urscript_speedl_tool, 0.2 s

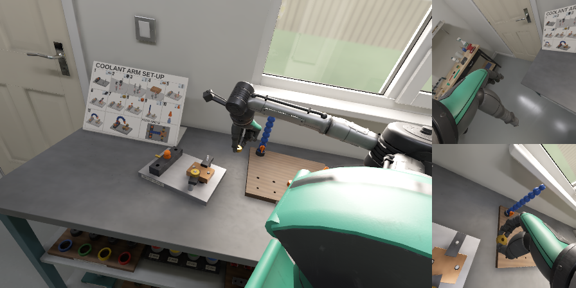R 124 343 545, 1 100 0, 53 0 85, 19, tips 15 29 124, 25 61 126, 6 64 125, -10 42 56, -22 42 51. L -356 -1 225, 0 100 0, 80 0 -60, 96, tips 15 12 123, 21 -106 124, 4 -106 125, -13 -107 122, -28 -104 102. Base. Head -53 26. Camera 487, 8 53 84, 99 -14 0

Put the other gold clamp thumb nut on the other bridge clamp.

speedl(in_tool([0.181, -0.084, -0.016, 0.01, 0.01, -0.65]), a=5) # right
rq_move(244) # right
set_thumb([0.000, 0.000, 0.000]) # right
set_index([0.000, 0.000, 0.000]) # right
set_middle([0.000, 0.000, 0.000]) # right
set_ring([0.000, 0.000, 0.000]) # right
set_little([0.000, 0.000, 0.000]) # right
speedl(in_tool([0.000, 0.000, 0.000, 0.00, 0.00, 0.00]), a=5) # left
rq_move(0) # left
set_thumb([0.000, 0.000, 0.000]) # left
set_index([0.000, 0.000, 0.000]) # left
set_middle([0.000, 0.000, 0.000]) # left
set_ring([0.000, 0.000, 0.000]) # left
set_little([0.000, 0.000, 0.000]) # left
set_base([0.000, 0.000, 0.00])
set_head([0.00, 0.00])
